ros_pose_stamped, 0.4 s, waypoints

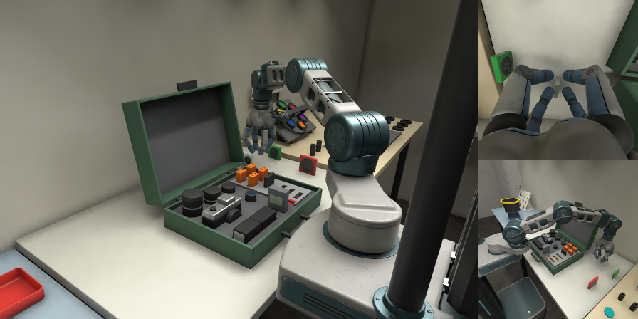R 586 -431 79, 0 0 -100, 61 79 0, 30, tips 0 -25 157, 24 0 157, 0 24 157, -25 0 157. Base. Camera -92 680 563, 53 -76 -38, -81 -58 4
pose: {position: {x: 0.5860, y: -0.4310, z: 0.0790}, orientation: {x: -0.320, y: -0.947, z: -0.001, w: 0.001}}
gripper: {position: 0.0297}
thumb: {thumb_x: 0.0000, thumb_y: -0.0246, thumb_z: 0.1573}
index: {index_x: 0.0244, index_y: 0.0000, index_z: 0.1571}
middle: {middle_x: 0.0000, middle_y: 0.0242, middle_z: 0.1571}
ring: {ring_x: -0.0247, ring_y: 0.0000, ring_z: 0.1575}
base: {forward: 0.0000, left: 0.0000, turn_left: 0.000}

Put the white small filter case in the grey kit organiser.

pose: {position: {x: 0.6243, y: -0.4295, z: 0.0841}, orientation: {x: -0.377, y: -0.926, z: 0.001, w: 0.001}}
gripper: {position: 0.0302}
thumb: {thumb_x: 0.0000, thumb_y: -0.0248, thumb_z: 0.1574}
index: {index_x: 0.0240, index_y: 0.0000, index_z: 0.1570}
middle: {middle_x: 0.0000, middle_y: 0.0246, middle_z: 0.1573}
ring: {ring_x: -0.0246, ring_y: 0.0000, ring_z: 0.1574}
base: {forward: 0.0001, left: 0.0000, turn_left: 0.000}
